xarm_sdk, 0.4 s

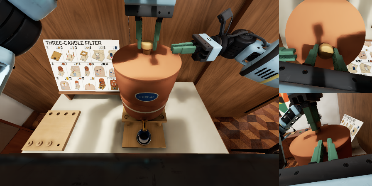R 507 -126 400, -2 100 -6, 100 2 0, 12. L 477 -24 427, 1 0 -100, 19 98 0, 37. Base. Head 0 51. Camera 176 0 557, 63 0 -78, 0 -100 0
right.set_servo_cartesian([506.9, -126.1, 400.0, -178.3, -86.8, 89.7])
right.set_gripper_position(91)
left.set_servo_cartesian([476.6, -23.8, 426.9, 179.8, 0.4, 168.8])
left.set_gripper_position(283)
base.move(0.0, 0.0, 0.0)
head.move(0.1, 50.9)

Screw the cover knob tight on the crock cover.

right.set_servo_cartesian([506.7, -125.5, 397.0, -179.3, -86.3, 90.7])
left.set_servo_cartesian([476.7, -23.7, 427.0, 179.6, 0.4, 138.0])
left.set_gripper_position(399)
